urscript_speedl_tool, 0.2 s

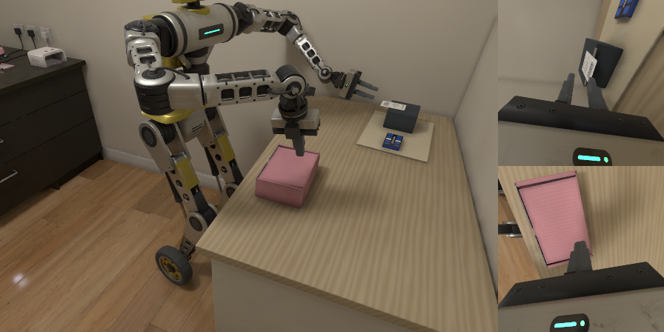R 147 450 743, 25 96 16, 91 -17 -37, 0. L 513 483 1260, 86 18 -47, -15 98 8, 25. Base. Camera 600, 1 56 83, 100 -2 0

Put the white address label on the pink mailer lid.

speedl(in_tool([0.000, 0.000, 0.000, 0.00, 0.00, 0.00]), a=5) # right
rq_move(255) # right
speedl(in_tool([0.008, 0.052, 0.049, 0.00, 0.00, 0.00]), a=5) # left
rq_move(197) # left
set_base([0.000, 0.000, 0.00])
